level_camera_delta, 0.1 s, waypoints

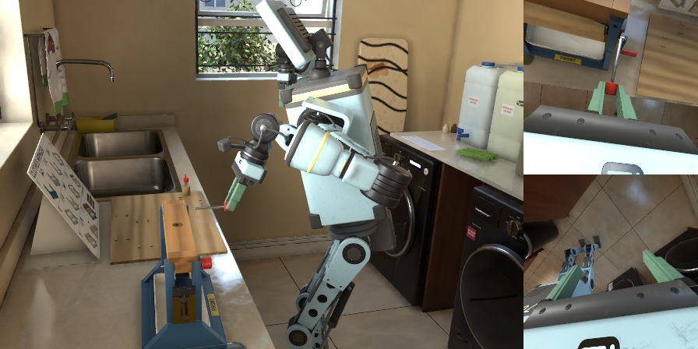R 106 372 2094, 0 100 0, 25 0 97, 110. L -65 463 1169, -41 91 -8, -21 0 98, 21. Base. Camera 666, 1 31 95, 100 -3 0

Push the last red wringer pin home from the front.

R499500500500500501500 L498498489501500499479 B500501500
